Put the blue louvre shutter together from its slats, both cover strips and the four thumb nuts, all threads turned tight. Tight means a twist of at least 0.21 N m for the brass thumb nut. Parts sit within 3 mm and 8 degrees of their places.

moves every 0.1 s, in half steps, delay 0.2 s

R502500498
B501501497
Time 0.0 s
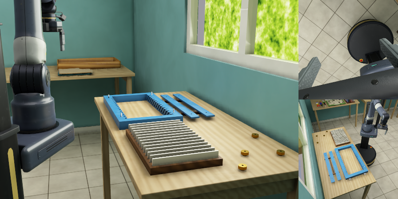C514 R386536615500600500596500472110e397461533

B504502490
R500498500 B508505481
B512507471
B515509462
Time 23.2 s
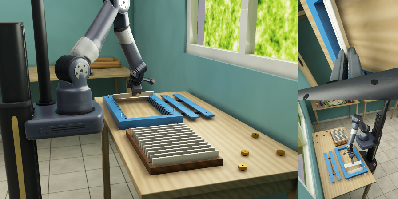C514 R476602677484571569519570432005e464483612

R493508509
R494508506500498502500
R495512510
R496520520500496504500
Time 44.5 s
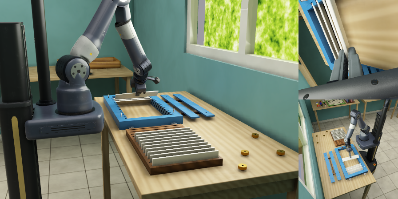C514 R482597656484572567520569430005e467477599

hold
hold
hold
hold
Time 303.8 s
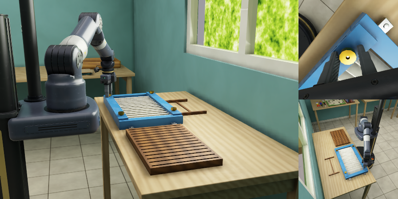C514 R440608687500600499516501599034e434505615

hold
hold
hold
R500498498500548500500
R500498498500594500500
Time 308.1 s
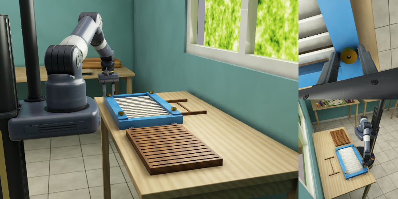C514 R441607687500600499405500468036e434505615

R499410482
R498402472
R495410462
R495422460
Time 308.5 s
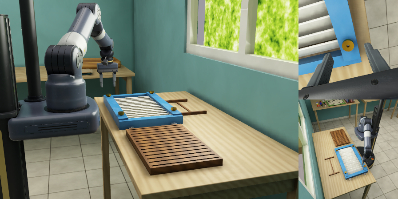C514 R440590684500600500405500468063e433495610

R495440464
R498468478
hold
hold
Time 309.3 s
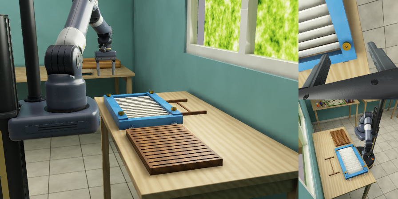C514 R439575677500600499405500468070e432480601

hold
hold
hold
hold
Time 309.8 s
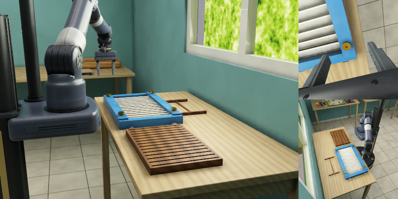C514 R439575677500600499405500468070e432480601

done
